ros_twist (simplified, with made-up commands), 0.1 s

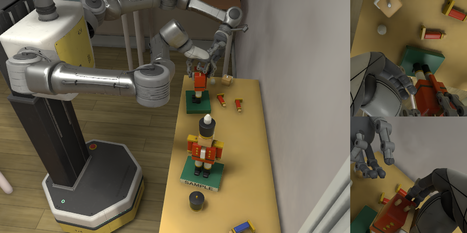R 571 173 171, 1 -1 -100, 98 22 1, 61, tips 12 12 134, 26 89 135, 7 89 135, -11 46 60. L 599 270 189, -40 -92 -5, 10 -10 99, 25, tips 15 -30 134, 26 -71 135, 7 -71 136, -11 -44 71. Base. Camera 689 -835 899, -16 70 -70, 98 21 -1

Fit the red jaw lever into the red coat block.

right_twist: {linear: {x: 0.006, y: -0.001, z: 0.017}, angular: {x: 0.00, y: 0.00, z: 0.00}}
right_gripper: {position: 0.060}
right_thumb: {thumb_x: 0.000, thumb_y: -0.161, thumb_z: 0.011}
right_index: {index_x: 0.014, index_y: 0.091, index_z: -0.002}
right_middle: {middle_x: 0.000, middle_y: 0.082, middle_z: 0.010}
right_ring: {ring_x: 0.000, ring_y: 0.000, ring_z: 0.000}
left_twist: {linear: {x: 0.000, y: 0.000, z: 0.000}, angular: {x: 0.00, y: 0.00, z: 0.00}}
left_gripper: {position: 0.025}
left_thumb: {thumb_x: 0.000, thumb_y: 0.000, thumb_z: 0.000}
left_index: {index_x: 0.000, index_y: 0.000, index_z: 0.000}
left_middle: {middle_x: 0.000, middle_y: 0.000, middle_z: 0.000}
left_ring: {ring_x: 0.000, ring_y: 0.000, ring_z: 0.000}
cmd_vel: {linear: {x: 0.000, y: 0.000}, angular: {z: 0.00}}
